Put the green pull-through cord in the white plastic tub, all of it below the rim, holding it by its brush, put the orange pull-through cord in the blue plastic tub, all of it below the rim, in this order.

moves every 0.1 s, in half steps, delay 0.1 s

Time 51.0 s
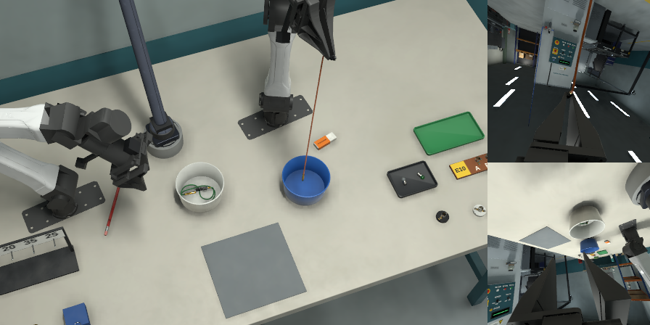C559 R450857450562578496506500600050 L550764465549517414587500549009

hold
hold
hold
hold
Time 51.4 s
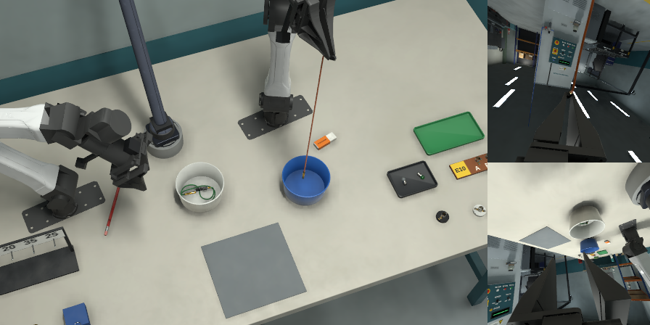C559 R450857450562578496506500600050 L550764465549517414587500549009

hold
hold
hold
hold
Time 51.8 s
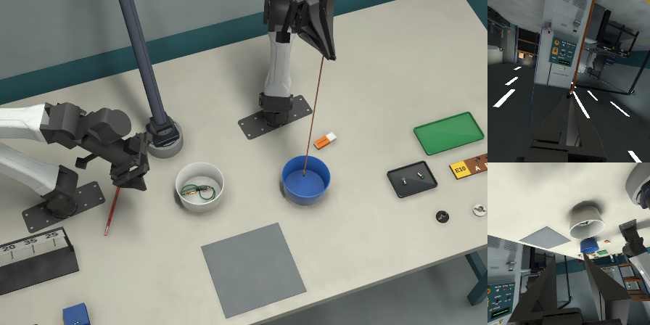C559 R450857450562578496506500600050 L550764465549517414587500549009

hold
hold
hold
hold
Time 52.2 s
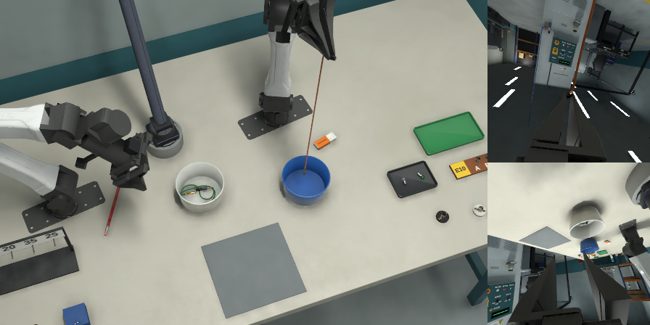C559 R450857450562578496506500600050 L550764465549517414587500549009

hold
hold
hold
hold
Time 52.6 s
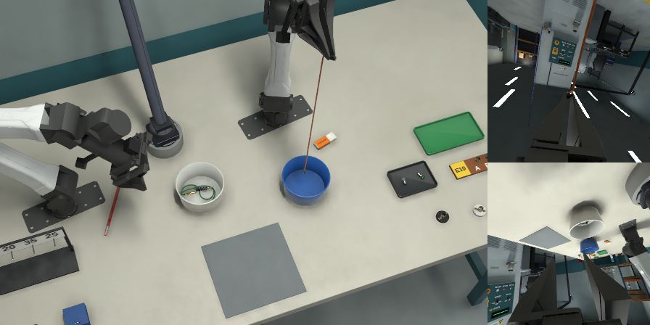C559 R450857450562578496506500600050 L550764465549517414587500549009

hold
hold
hold
hold
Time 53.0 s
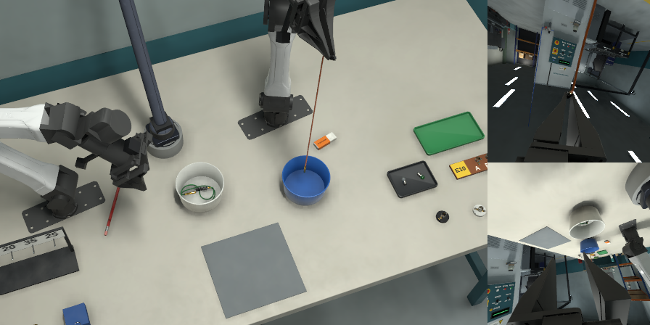C559 R450857450562578496506500600050 L550764465549517414587500549009

hold
hold
hold
hold
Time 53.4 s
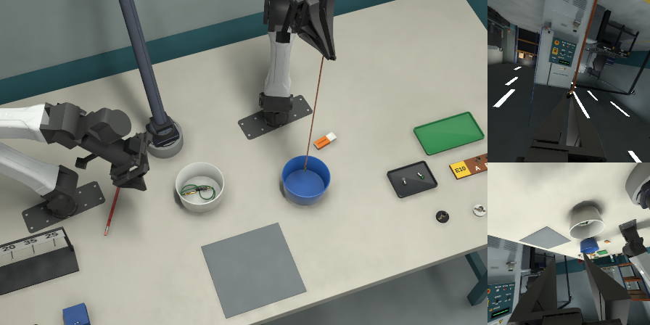C559 R450857450562578496506500600050 L550764465549517414587500549009

hold
hold
hold
hold
hold
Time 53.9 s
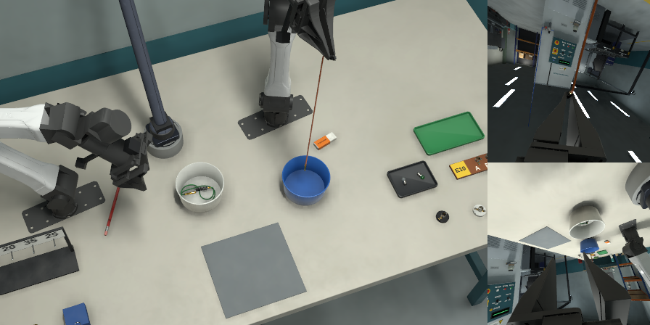C559 R450857450562578496506500600050 L550764465549517414587500549009

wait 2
L501516503505498503500
L498530499510498507500
L496554495519498511500
L496578488528500516500
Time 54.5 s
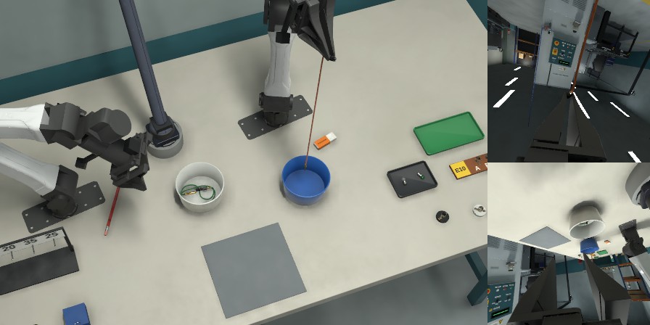C559 R449857450562578496506500600050 L550765465549518415587500550009

L502600479538500523500
L505614474542502528500
L503614473540504529500
L497608476537506527500
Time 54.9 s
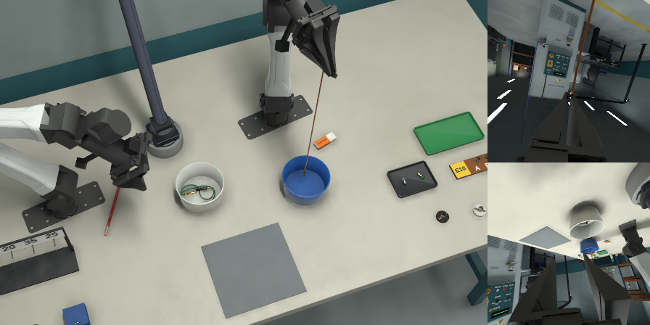C559 R450857450562578496506500600050 L551776463550533420585498553009

L491590484529506524500
L489572491523506520500
L492558497518504517500
L492552502514504514500
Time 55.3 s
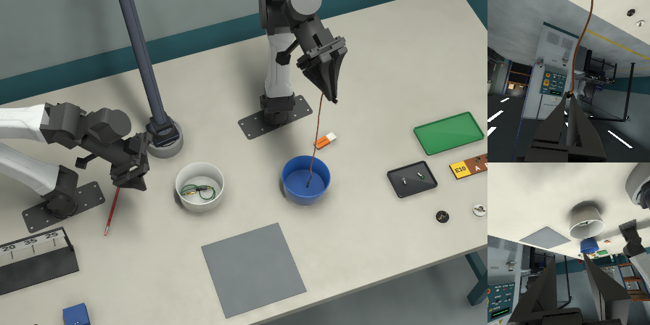C559 R449857450562578496506500600050 L552790460545551427585498552009

L493554503513502513500
L494562501512502511500
L498576496508502510500
L499584490504502508500
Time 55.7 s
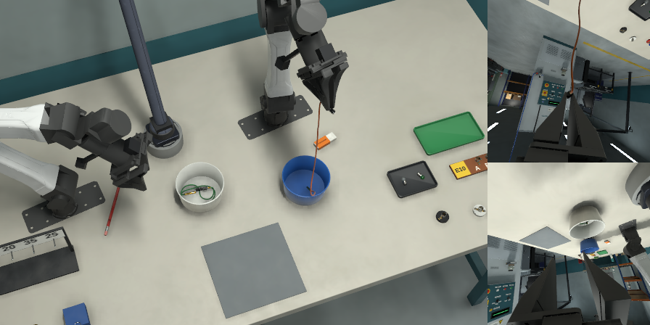C559 R449857450562578496506500600050 L552798461542560432586498551009

L500590486
L500590478495502504500
L501592477493500503500
L501594477
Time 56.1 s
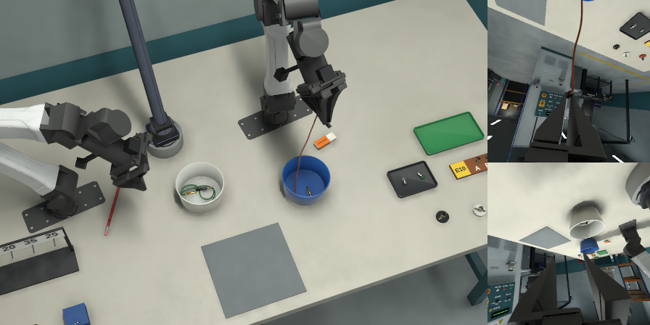C559 R449857450562578496506500600050 L552814462540567437586497551009

L503600478
L502604479
L502610479486498500500
L502612479486498500500
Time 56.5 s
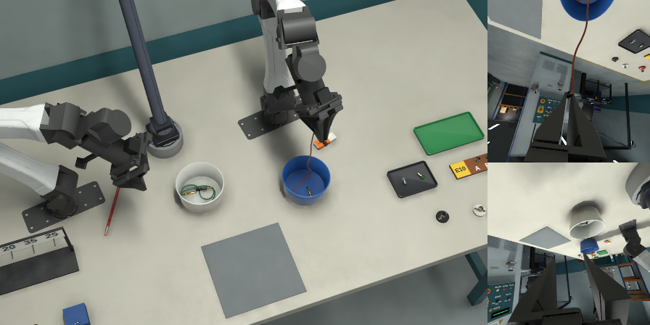C559 R449857450562578496506500600050 L552832462539568438586497551009

L501610481489496502500
L499608483492496504500
L497604486503496509500
L494604491513498516500
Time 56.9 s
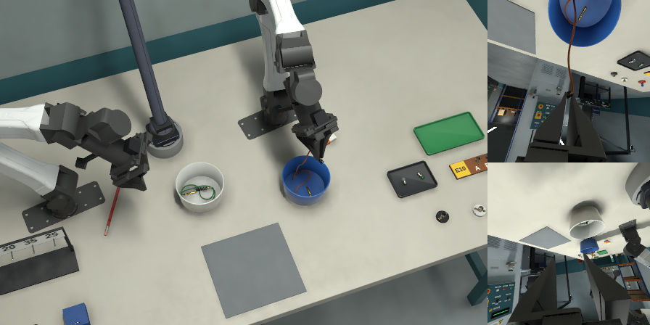C559 R449857450562578496506500600050 L552851463539570440586497552009

L491606499523498523500
L487610506532498528500
L482610512533500529500
L480606516530500527500
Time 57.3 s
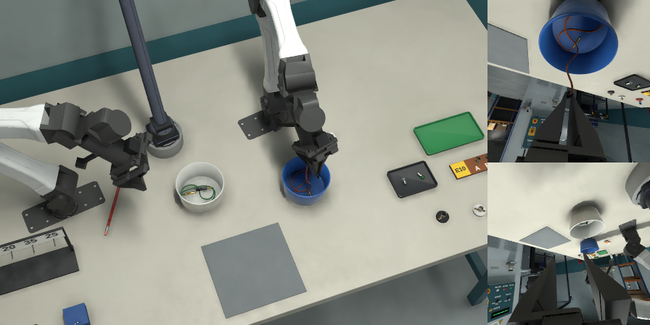C559 R449857450562578496506500600050 L552868464534580450585497553009

L478596514523500523500
L479584513515500517500
L483564503507500512500
L488546499
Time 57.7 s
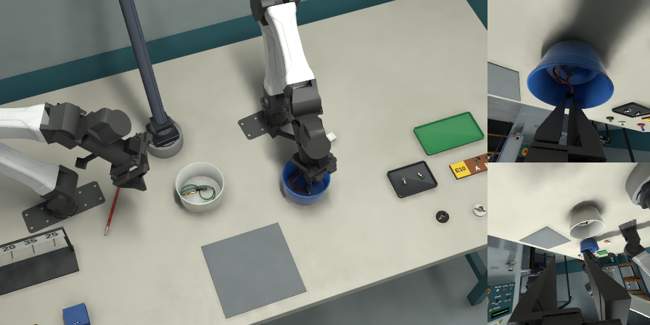C559 R449857450562578496506500600050 L549884468524590465585497553009

hold
hold
hold
L499502490
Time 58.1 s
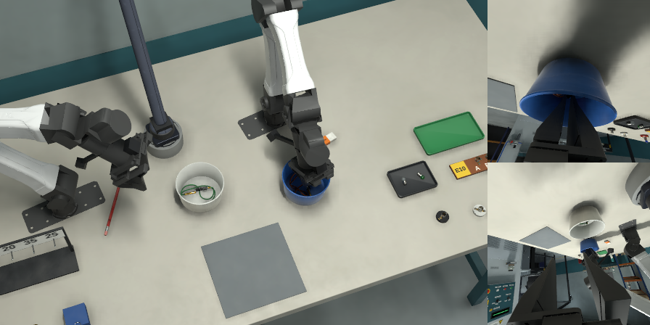C559 R449857450562578496506500600050 L548890469522592467585498552009

hold
L498502496499498502511
hold
hold
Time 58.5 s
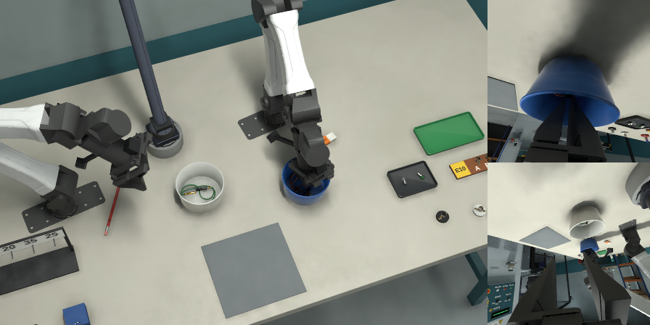C559 R449857450562578496506500600050 L548890468522591466585499552013

hold
L498498496
L498490496
L501476496497500501500
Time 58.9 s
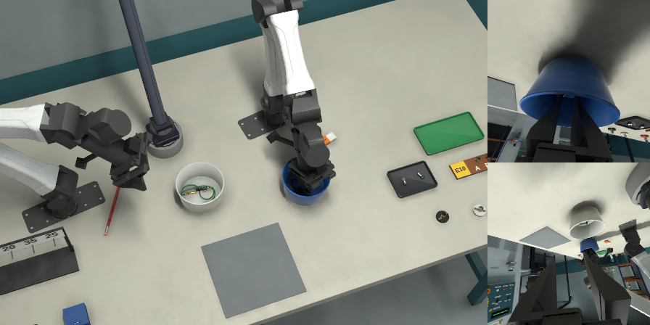C559 R449857450562578496506500600050 L548890468522591466585499553020

L501454498496500499500
L505432503494498498504
L514414514492496494500
L531404530489494491508
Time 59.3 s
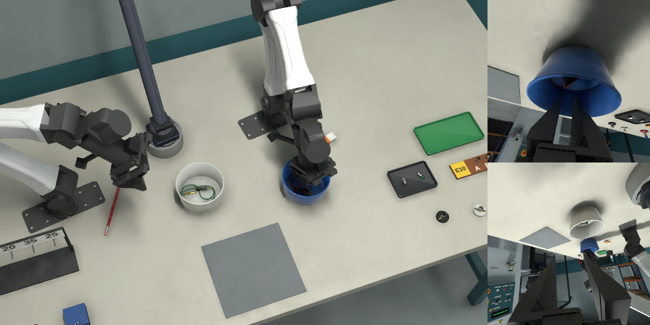C559 R449857450562578496506500600050 L548884466523590462585500553023

L555406551487490487500
L579416569485488483509
L598428580483486479500
L604438582479486477506
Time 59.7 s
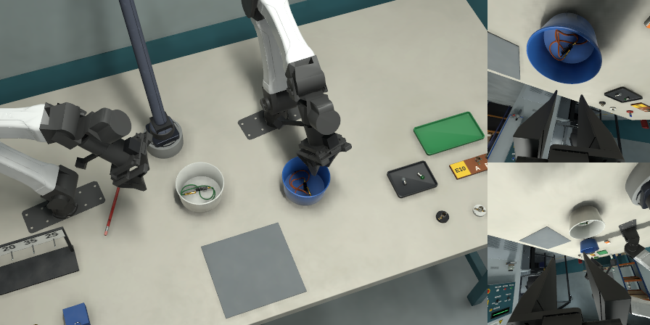C559 R449857450562578496506500600050 L556869470533583455580501560040

L598446573478492478500
L587452558478496478500
L565462536481504482500
L547470517484508484500
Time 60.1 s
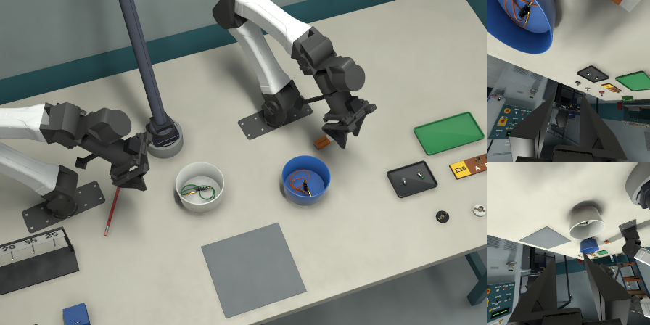C559 R449857450562578496506500600050 L573860483548574453570499571046

L527478503
L512486493493510493503
hold
hold
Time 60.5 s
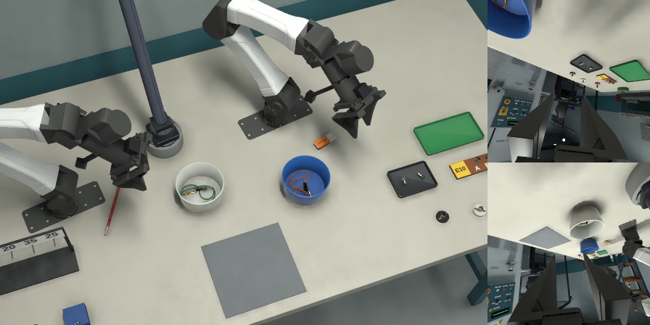C559 R449857450562578496506500600050 L578857486552568449571500571049

hold
hold
hold
hold
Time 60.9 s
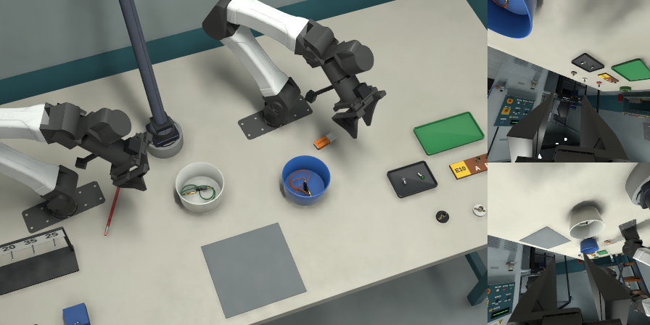C559 R449857450562578496506500600050 L578857486551568448572500570049

hold
hold
hold
hold
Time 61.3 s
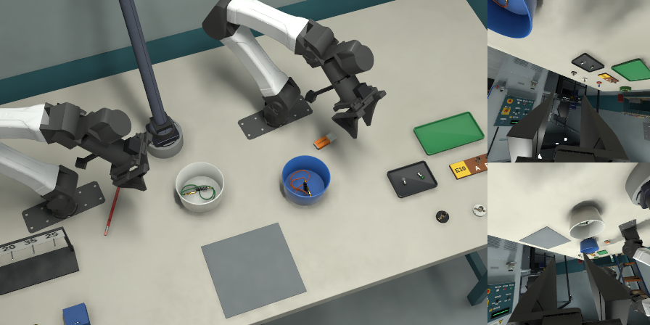C559 R449857450562578496506500600050 L578857486551568448572500570049

done
